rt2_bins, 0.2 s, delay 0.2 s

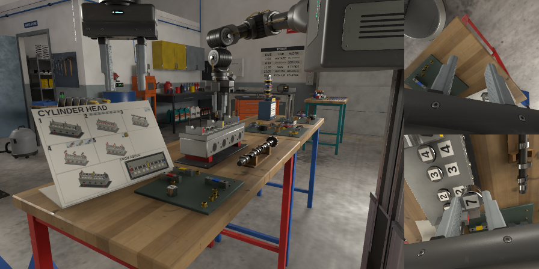R 435 -395 213, 0 1 -100, -96 26 0, 31. L 448 279 335, 0 0 -100, 94 35 0, 42. Base. Camera 197 679 343, 27 -94 -21, -96 -28 0

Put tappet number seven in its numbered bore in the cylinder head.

0 131 91 133 128 128 128 255 128 128 128 128 128 128 158 128 128 128
